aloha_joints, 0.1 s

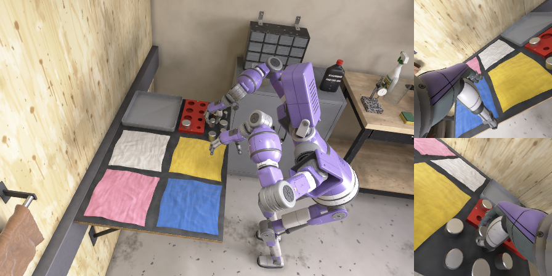R joints -13 125 56 121 77 -63 68, 524 -193 967, 0 0 -100, 100 0 0, 22, tips 15 29 124, 24 65 125, 6 66 125, -10 43 56. L joints 151 50 -75 122 88 -99 71, 455 140 1096, 0 0 -100, -100 0 0, 96, tips 15 12 123, 21 -106 124, 4 -106 125, -13 -107 122. Torso joints 309. Base. Camera 543 1014 1980, 0 -73 -69, -99 -9 9
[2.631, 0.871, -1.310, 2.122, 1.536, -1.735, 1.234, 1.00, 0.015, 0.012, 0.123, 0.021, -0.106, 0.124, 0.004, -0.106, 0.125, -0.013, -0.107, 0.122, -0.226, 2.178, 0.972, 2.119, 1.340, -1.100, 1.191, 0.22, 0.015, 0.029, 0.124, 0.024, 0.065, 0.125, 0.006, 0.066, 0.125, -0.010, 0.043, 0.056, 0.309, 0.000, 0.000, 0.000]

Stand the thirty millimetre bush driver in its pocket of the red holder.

[2.632, 0.870, -1.311, 2.121, 1.536, -1.736, 1.234, 1.00, 0.015, 0.012, 0.123, 0.021, -0.106, 0.124, 0.004, -0.106, 0.125, -0.013, -0.107, 0.122, -0.204, 2.157, 1.005, 2.057, 1.411, -1.128, 1.085, 0.07, 0.017, 0.054, 0.115, 0.022, 0.051, 0.121, 0.006, 0.052, 0.120, -0.010, 0.043, 0.056, 0.308, 0.000, 0.000, 0.000]
